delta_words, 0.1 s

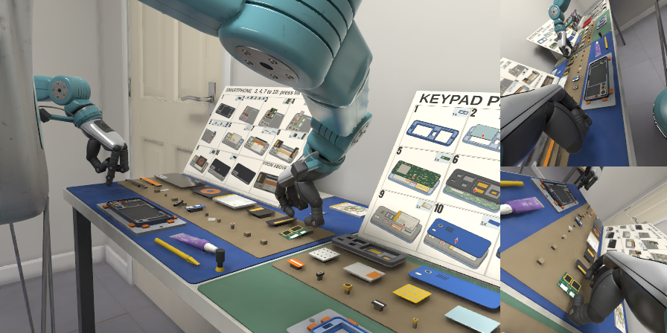R 100 230 682, 17 98 13, -52 -2 86, 22, tips 17 21 107, 16 73 108, 6 43 74. L -310 211 870, 0 100 0, -96 0 26, 0, tips 21 -45 80, 17 -48 125, 6 -44 74. Base. Camera 252, 1 19 98, 100 -4 0

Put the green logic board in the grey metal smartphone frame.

R left 4 down 11 near 2 tipaway 1 open 1t500500500i500500499m500500500 Lt500500500i500500500m500500500 B500500500
